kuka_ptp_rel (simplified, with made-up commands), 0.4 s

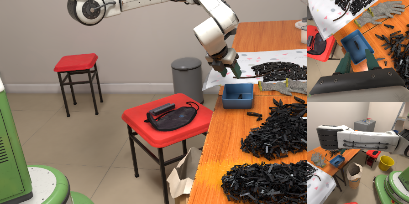R joints 0 93 103 104 -62 -100 49, 729 -282 846, 54 24 -81, 44 -90 2, 45. Torso joints 317. Camera -49 -1388 1370, 35 84 -41, 89 -43 -11

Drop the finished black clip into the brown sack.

PTP_REL {A1 0.34, A2 -4.27, A3 3.29, A4 -9.19, A5 1.57, A6 1.22, A7 -1.92}
SET_torso({t1 -1.9})
